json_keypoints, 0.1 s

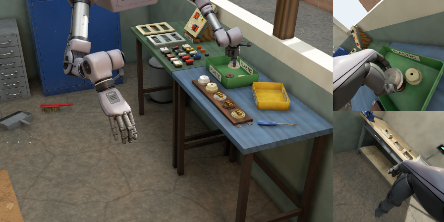R 592 -424 1086, 0 0 -100, 100 0 0, 96, tips 15 -12 123, 26 105 124, 5 106 125, -16 106 122, -40 102 103. L 116 608 875, -1 0 -100, 70 -72 0, 44, tips 15 -17 124, 23 -75 125, 5 -76 125, -12 -43 56, -28 -41 50. Base. Camera 1579 -1010 1820, -68 53 -50, 62 79 0
{"right": {"points": [592.0, -424.3, 1206.4, 533.9, -424.3, 1086.5, 649.9, -424.2, 1086.4], "thumb": [15.0, -12.0, 123.1], "index": [25.9, 105.4, 124.4], "middle": [5.0, 106.3, 125.3], "ring": [-16.1, 106.2, 121.7], "little": [-39.7, 102.0, 103.2]}, "left": {"points": [116.4, 607.8, 994.9, 138.0, 584.9, 874.8, 93.6, 630.9, 875.0], "thumb": [15.4, -16.5, 124.1], "index": [23.1, -75.4, 125.2], "middle": [5.0, -75.6, 125.0], "ring": [-11.8, -42.9, 55.6], "little": [-27.9, -40.6, 50.5]}, "base": [0.0, 0.0, 0.000]}

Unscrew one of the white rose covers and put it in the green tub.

{"right": {"points": [592.1, -424.5, 1206.6, 534.1, -424.6, 1086.6, 650.1, -424.6, 1086.6]}, "left": {"points": [88.8, 659.1, 985.7, 104.8, 641.0, 865.6, 71.6, 677.2, 865.7], "thumb": [17.1, -39.4, 119.2], "index": [22.2, -63.6, 123.2], "middle": [5.0, -64.9, 122.1], "ring": [-11.7, -42.9, 55.5], "little": [-27.6, -40.7, 50.4]}, "base": [0.1, -0.1, 0.000]}
